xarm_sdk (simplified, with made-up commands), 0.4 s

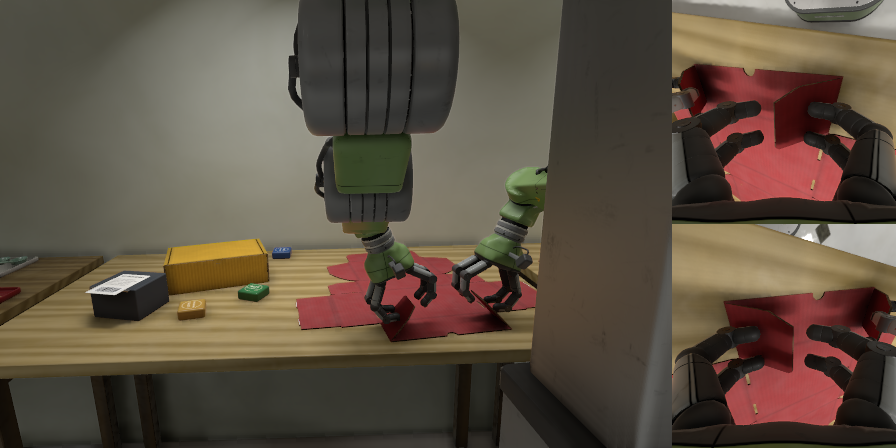R 457 -101 41, -2 39 -92, -4 92 39, 45, tips 18 -31 130, 18 30 131, -18 31 131, -18 -30 130. L 451 46 42, 1 -39 -92, -3 92 -39, 46, tips 18 31 131, 18 -31 130, -18 -30 130, -18 31 130. Base. Camera -296 272 402, 97 -11 -23, -11 -99 -3
right.set_servo_cartesian([457.2, -100.5, 41.2, 157.2, 0.0, -177.7])
right.set_gripper_position(304)
right.move_thumb(18.5, -30.8, 130.3)
right.move_index(18.4, 30.4, 130.8)
right.move_middle(-18.4, 30.6, 130.9)
right.move_ring(-18.4, -30.4, 130.1)
left.set_servo_cartesian([451.3, 45.7, 41.7, -156.8, 0.0, -178.1])
left.set_gripper_position(307)
left.move_thumb(18.5, 30.9, 130.8)
left.move_index(18.4, -30.7, 130.5)
left.move_middle(-18.4, -30.2, 130.0)
left.move_ring(-18.4, 30.7, 130.4)
base.move(0.0, 0.0, 0.0)

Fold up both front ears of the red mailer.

right.set_servo_cartesian([457.1, -95.2, 18.9, 160.3, -0.2, -178.1])
right.set_gripper_position(306)
right.move_thumb(18.5, -30.9, 130.5)
right.move_index(18.4, 29.8, 130.4)
right.move_middle(-18.4, 30.0, 130.4)
right.move_ring(-18.4, -30.7, 130.4)
left.set_servo_cartesian([451.2, 40.5, 19.8, -159.9, 0.0, -178.0])
left.set_gripper_position(306)
left.move_thumb(18.5, 30.2, 130.5)
left.move_index(18.4, -30.0, 130.5)
left.move_middle(-18.4, -29.5, 129.9)
left.move_ring(-18.4, 30.5, 130.5)
